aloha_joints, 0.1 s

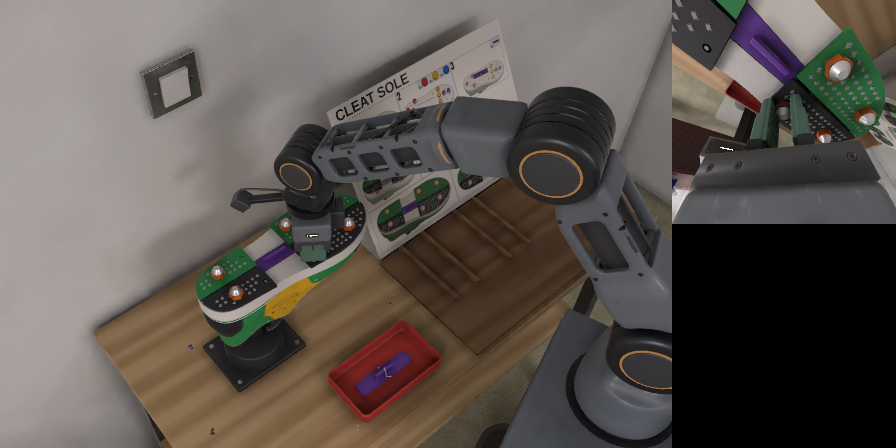R joints -7 29 93 0 59 152, 545 56 224, 0 0 -100, 58 -82 0, 18. Torso joints 516. Camera 141 633 1118, 34 -54 -77, -85 -52 -1
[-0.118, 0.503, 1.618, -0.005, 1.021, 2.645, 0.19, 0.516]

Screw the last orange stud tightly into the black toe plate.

[-0.118, 0.504, 1.615, -0.005, 1.022, 2.646, 0.32, 0.516]
